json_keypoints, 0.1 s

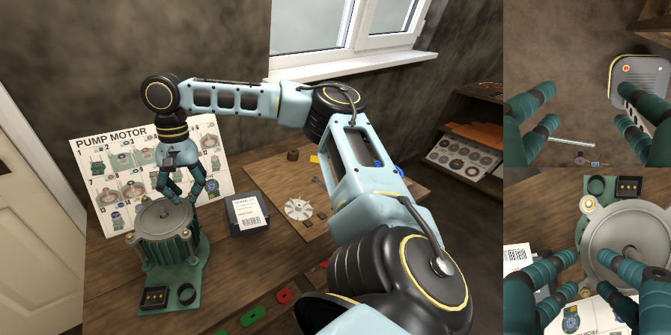R 458 -241 221, -13 12 -98, 65 76 0, 18, tips 18 -17 131, 19 17 131, -19 17 131, -19 -17 131. L 303 400 241, 0 0 -100, 0 -100 0, 56, tips 19 36 131, 19 -36 131, -19 -37 131, -19 36 131. Base. Head -49 37. Camera 109 -65 574, 52 -60 -61, -76 -65 0
{"right": {"points": [474.1, -254.7, 339.5, 445.9, -255.3, 221.3, 470.3, -226.5, 221.4], "thumb": [18.5, -16.9, 131.5], "index": [18.6, 17.0, 131.3], "middle": [-18.6, 17.5, 131.3], "ring": [-18.6, -17.0, 131.0]}, "left": {"points": [302.6, 400.5, 361.1, 303.1, 362.0, 241.2, 302.9, 438.3, 241.0], "thumb": [18.8, 36.0, 131.0], "index": [18.6, -36.4, 130.9], "middle": [-18.6, -36.5, 130.9], "ring": [-18.6, 36.3, 131.0]}, "base": [0.0, 0.0, 0.000], "head": [-0.861, 0.654]}

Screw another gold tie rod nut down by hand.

{"right": {"points": [486.3, -253.0, 339.2, 464.1, -269.7, 220.9, 467.9, -232.7, 220.8], "thumb": [18.5, -16.3, 131.5], "index": [18.6, 16.4, 131.2], "middle": [-18.6, 17.6, 131.3], "ring": [-18.6, -16.8, 131.3]}, "left": {"points": [302.7, 400.6, 361.1, 303.2, 362.1, 241.3, 303.0, 438.3, 241.0], "thumb": [18.8, 36.2, 131.0], "index": [18.6, -36.6, 130.9], "middle": [-18.6, -36.7, 130.9], "ring": [-18.6, 36.1, 131.0]}, "base": [0.0, 0.1, 0.000], "head": [-0.860, 0.654]}
